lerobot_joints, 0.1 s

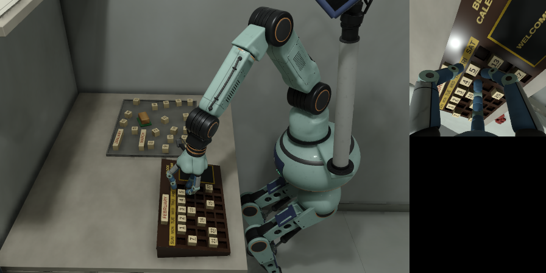R joints -36 23 104 -20 38 -128, 418 286 79, 19 0 -98, -98 3 -19, 30, tips 0 -38 147, 13 8 147, -13 8 147. Torso joints 198. Base. Camera 443 1186 960, -7 -80 -60, -100 7 2
{"j1.pos": -36.4, "j2.pos": 22.7, "j3.pos": 103.8, "j4.pos": -20.2, "j5.pos": 37.7, "j6.pos": -127.6, "grip.pos": 21, "thumb_x.pos": 0.0, "thumb_y.pos": -37.7, "thumb_z.pos": 146.8, "index_x.pos": 13.2, "index_y.pos": 7.9, "index_z.pos": 146.9, "middle_x.pos": -13.3, "middle_y.pos": 8.1, "middle_z.pos": 147.0, "t1.pos": 198.3, "forward.pos": 0.0, "left.pos": 0.0, "turn_left.pos": 0.0}

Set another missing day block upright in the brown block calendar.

{"j1.pos": -34.0, "j2.pos": 21.1, "j3.pos": 104.0, "j4.pos": -17.8, "j5.pos": 38.7, "j6.pos": -130.6, "grip.pos": 21, "thumb_x.pos": 0.0, "thumb_y.pos": -37.7, "thumb_z.pos": 146.9, "index_x.pos": 13.3, "index_y.pos": 7.9, "index_z.pos": 146.9, "middle_x.pos": -13.2, "middle_y.pos": 8.0, "middle_z.pos": 146.9, "t1.pos": 198.2, "forward.pos": -0.1, "left.pos": 0.2, "turn_left.pos": 0.0}
